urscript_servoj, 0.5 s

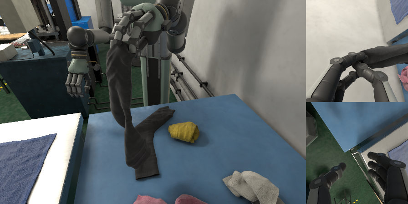R joints 1 2 -14 110 -9 -89 15, 525 -126 981, 37 6 -93, 92 14 37, 50, tips 0 -35 145, 23 32 146, 0 33 147, -23 33 146. L joints 9 -5 8 120 -19 -48 6, 681 212 1271, 98 -12 -17, -17 2 -99, 0, tips 0 -2 141, 23 8 141, 0 -16 149, -23 11 141. Torso joints 936. Base. Camera 959 381 1378, -73 -28 -62, -34 94 -2
servoj([0.0117, 0.0362, -0.2484, 1.9240, -0.1536, -1.5446, 0.2538]) # right
rq_move(155) # right
set_thumb([0.000, -0.035, 0.145]) # right
set_index([0.023, 0.032, 0.146]) # right
set_middle([0.000, 0.033, 0.147]) # right
set_ring([-0.023, 0.033, 0.146]) # right
servoj([0.1536, -0.0917, 0.1327, 2.0989, -0.3261, -0.8365, 0.0968]) # left
rq_move(255) # left
set_thumb([0.000, -0.002, 0.141]) # left
set_index([0.023, 0.008, 0.141]) # left
set_middle([0.000, -0.016, 0.149]) # left
set_ring([-0.023, 0.011, 0.141]) # left
set_torso([0.936])
set_base([0.000, 0.000, 0.0000])

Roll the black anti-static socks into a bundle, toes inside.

rq_move(154) # right
set_index([0.023, 0.033, 0.146]) # right
set_middle([0.000, 0.033, 0.146]) # right
servoj([0.1352, -0.0778, 0.1528, 2.0599, -0.3818, -0.8306, 0.1357]) # left
rq_move(254) # left
set_thumb([0.000, -0.015, 0.132]) # left
set_middle([0.000, 0.007, 0.140]) # left
set_base([0.000, 0.000, -0.0001])
